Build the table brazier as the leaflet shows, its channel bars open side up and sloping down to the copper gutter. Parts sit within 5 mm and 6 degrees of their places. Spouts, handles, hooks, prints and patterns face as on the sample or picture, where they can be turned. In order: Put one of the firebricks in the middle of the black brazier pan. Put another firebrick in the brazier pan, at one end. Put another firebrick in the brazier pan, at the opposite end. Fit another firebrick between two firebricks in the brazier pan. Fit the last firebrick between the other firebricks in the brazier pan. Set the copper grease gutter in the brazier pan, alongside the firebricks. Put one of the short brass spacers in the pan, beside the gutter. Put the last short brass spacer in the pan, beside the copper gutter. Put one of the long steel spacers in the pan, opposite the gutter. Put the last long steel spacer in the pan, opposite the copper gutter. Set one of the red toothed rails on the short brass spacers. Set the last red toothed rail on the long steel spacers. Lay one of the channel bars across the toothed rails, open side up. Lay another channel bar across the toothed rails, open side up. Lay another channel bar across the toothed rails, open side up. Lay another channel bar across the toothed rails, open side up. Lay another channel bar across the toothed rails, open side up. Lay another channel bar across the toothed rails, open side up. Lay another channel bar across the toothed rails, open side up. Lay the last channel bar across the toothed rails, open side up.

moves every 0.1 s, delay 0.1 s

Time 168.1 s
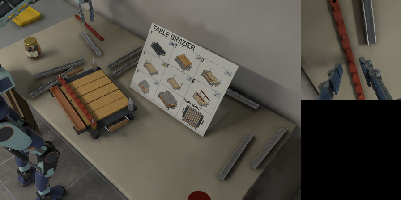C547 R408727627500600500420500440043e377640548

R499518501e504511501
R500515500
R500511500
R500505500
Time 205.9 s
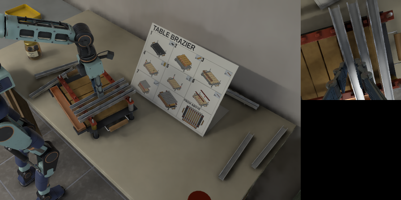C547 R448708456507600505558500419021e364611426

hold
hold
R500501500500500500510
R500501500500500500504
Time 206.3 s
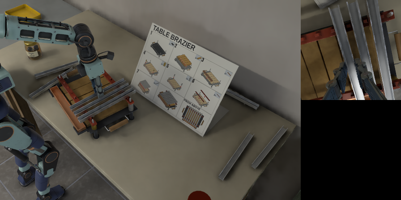C547 R448709456507600505558500419021e364611426

hold
hold
hold
hold
R500493500e497500498
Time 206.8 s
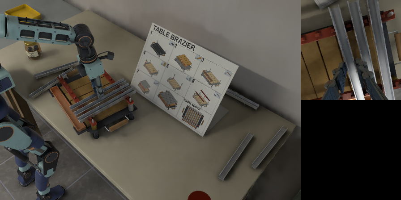C547 R448709456507600505558500419025e364611426

R499485501
R493482506
R484484514500500500520
R474491523
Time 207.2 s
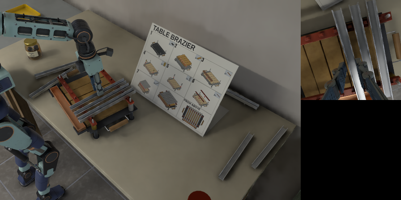C547 R447704457507600505558500419025e362609426

R466496530500501501500e482481509
R462500533500502502500e484482510
R460503534499502502500e485481513
R460504535e486482516
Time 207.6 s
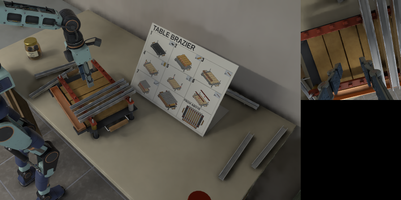C547 R433702469507600504557500418045e355601431

R461503535500502502500e487483517
R461503534500502502500e489484517
R461503534500501502500e490485518
R461503535500501502500e491486520
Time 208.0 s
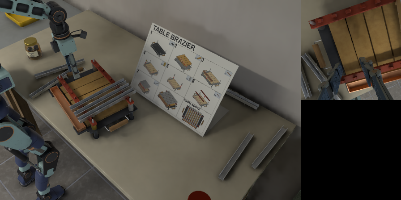C547 R416703484505600502555499417045e349592439

R460503535500502502500e492488521
R461504534500502502500e493489521
R461504534500502502500e494489522
R461503534500501502500e495491522
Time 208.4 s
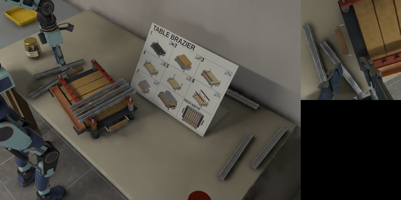C547 R399705500503600501553499415045e344586449

R462503535500501502500e496492522
R465506532500501502500e499494523
R468509528500501502500e501494523
R479511519
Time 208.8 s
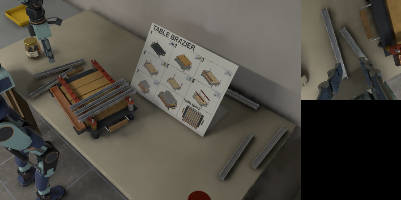C547 R382707515501600500551499414045e342581460

R489511511
R497507504
hold
R500500500
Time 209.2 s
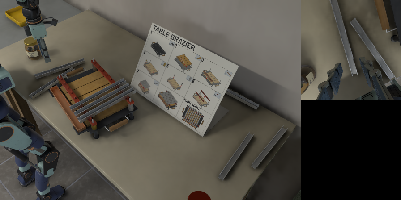C547 R376712520500600500551500414045e343580467

hold
R501501501
R505504503
R509509506
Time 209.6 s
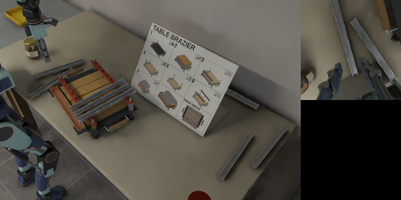C547 R376712521500600500551500414045e344580467

R515516511e531510508
R519523514e543516509
R520530514e545519514
R517533512500500499500e542520517
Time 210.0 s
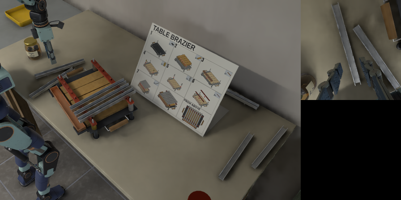C547 R382719525499600500551500414045e357585470

R510529508
R504523504
R501516501
R500510500
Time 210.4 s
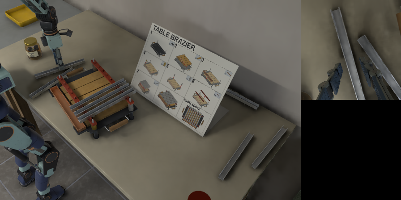C547 R387731528499600500551500414045e372592477

R500505500
hold
R500500500
R500500500500500500465
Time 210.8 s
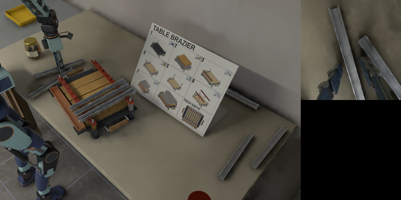C547 R387734528500600500551500414045e374593478

hold
hold
hold
hold
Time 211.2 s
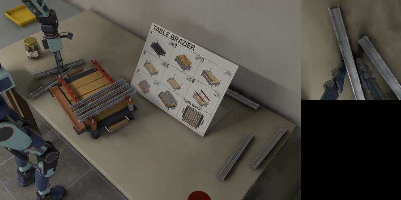C547 R387734528500600500551500414022e374594478

hold
hold
hold
R500492500
R500482499
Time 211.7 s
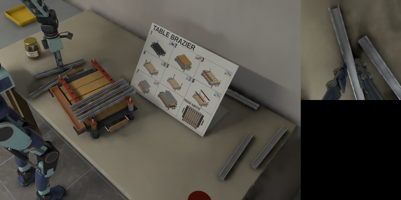C547 R387734528500600500551500414021e373593478

R502469497e478487483
R504459495e470484478
R509454490501499500500e463483476
R514455485501498499500e462485477
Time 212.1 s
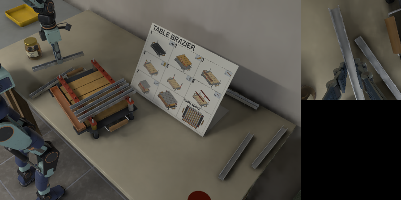C547 R388719527501600500551500414021e364588472

R521459477
R526465471501499499500
R530474466
R533482463500498499500e495506474
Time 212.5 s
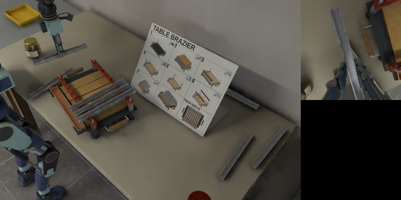C547 R398703516502600502553501415021e349583462

R535488462500498499500
R536493459501499498500
R535497460501499498500
R535500461500498498500e510513477
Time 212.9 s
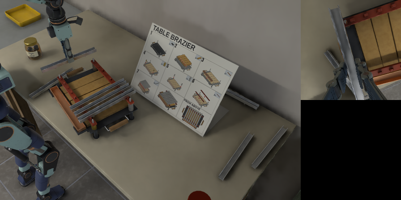C547 R412698498503600504555501416021e348586451

R536501460e512515477
R536502459500499498500e512516479
R535502459500499498500e511517480
R535502460500499498500
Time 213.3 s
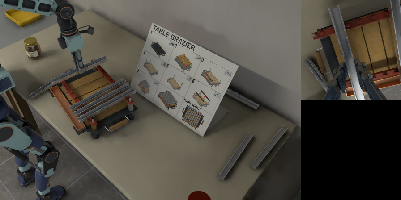C547 R426699483505600504557501418021e353593440

R533503463500499498500
R530505468
R521508477
R511509488
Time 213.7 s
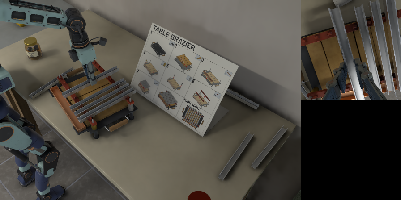C547 R441701465506600505558501418021e359601433

R504505495
R501501499
hold
hold
hold
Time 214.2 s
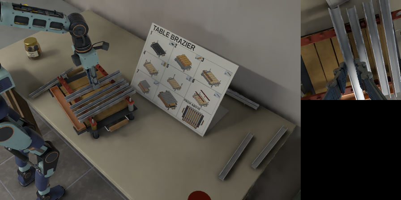C547 R443703463507600505558500418021e361603432

R499501501500499500500e501504496
R499503502e501504496
R499505501e501502498
R500505500e501501499
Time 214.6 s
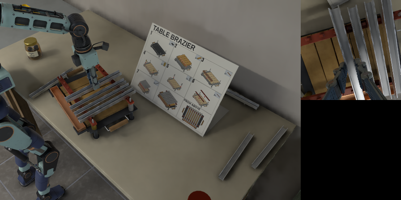C547 R443704463507600505558500419021e361604431

R500505500
R499504500
R499504500
R500504500
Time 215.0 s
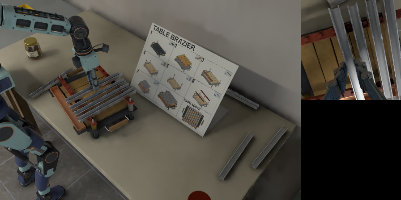C547 R442706463507600505558500419021e361605431

R501504500
R501504500
R500505499
R500504499
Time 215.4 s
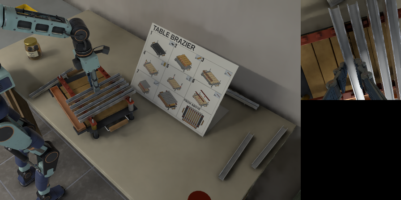C547 R443708463507600505558500419021e362605430

R500502500
hold
R500500500
hold
R500500500501500500510
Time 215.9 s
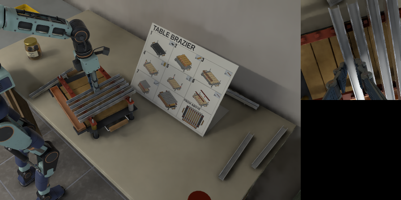C547 R443709463507600505558500419021e363606430

R500500500501500500504
R500501500500500500500
R500501499
hold
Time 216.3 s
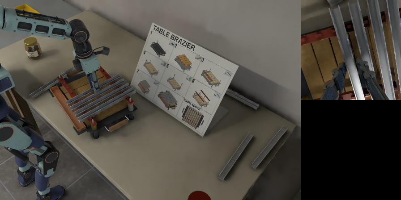C547 R443709463507600505558500419025e363606430

hold
R500494500
R500488501
R499483507
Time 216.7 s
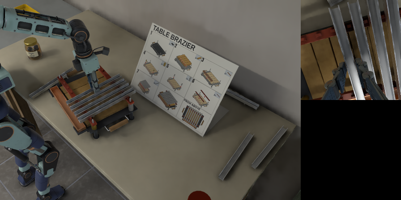C547 R443709463507600505558500419025e362605430

R499482514500499500520
R498485527499496501500
R496489537499494501500e509496515
R497493539498494501500e511498515
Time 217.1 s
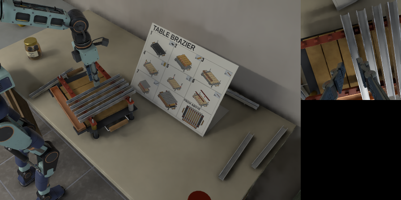C547 R442701469506600505560500420037e362602434

R497496535499495501500
R498498527500497501500
R498499517500498501500
R499499509
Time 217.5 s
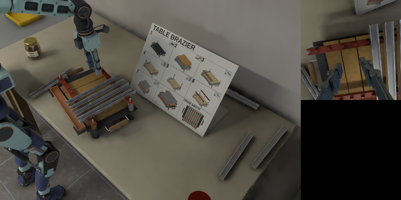C547 R441699484505600503566499425045e366601440

hold
hold
hold
hold
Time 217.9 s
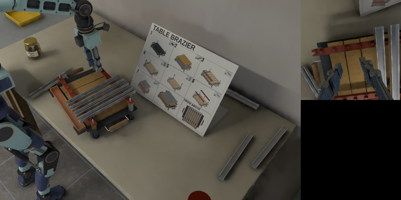C547 R441699487504600503567500426045e367601441

hold
B500499500
B500497500
B500496500
B500494500
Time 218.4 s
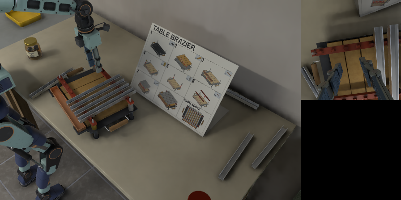C547 R441699486504600503567500426045e367601441

B500492500
B500490500
B500488500
B500486500
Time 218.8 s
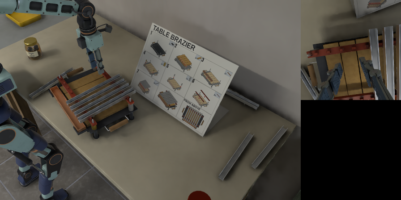C547 R444699484504600503567500426045e370601439

B500485500
B500483500
B500481500
B499480500
